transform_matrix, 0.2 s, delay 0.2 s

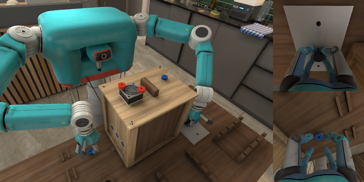R 406 -180 28, -1 0 -100, -95 -32 1, 43, tips 0 -28 123, 28 0 123, 0 28 123, -28 0 123. L 512 318 -3, -1 -1 -100, 74 -68 0, 11, tips 0 12 122, 12 0 122, 0 -13 122, -13 0 122. Base. Camera 769 -221 650, -61 43 -66, 52 85 7
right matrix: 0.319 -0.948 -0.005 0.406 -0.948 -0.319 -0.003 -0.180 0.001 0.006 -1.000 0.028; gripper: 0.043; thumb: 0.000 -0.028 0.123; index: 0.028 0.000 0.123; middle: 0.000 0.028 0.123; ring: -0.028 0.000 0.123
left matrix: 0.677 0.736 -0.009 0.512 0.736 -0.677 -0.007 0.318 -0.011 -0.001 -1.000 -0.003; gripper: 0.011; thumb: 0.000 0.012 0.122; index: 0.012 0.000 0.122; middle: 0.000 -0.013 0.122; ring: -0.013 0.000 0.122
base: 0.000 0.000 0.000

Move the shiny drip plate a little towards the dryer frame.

right matrix: 0.318 -0.948 -0.006 0.406 -0.948 -0.318 -0.003 -0.180 0.001 0.007 -1.000 0.028; index: 0.027 0.000 0.123; middle: 0.000 0.027 0.123
left matrix: 0.677 0.736 -0.010 0.512 0.735 -0.677 -0.008 0.317 -0.013 -0.002 -1.000 -0.004; gripper: 0.023; thumb: 0.000 0.019 0.122; index: 0.020 0.000 0.122; middle: 0.000 -0.021 0.122; ring: -0.021 0.000 0.122
base: 0.000 0.000 0.001
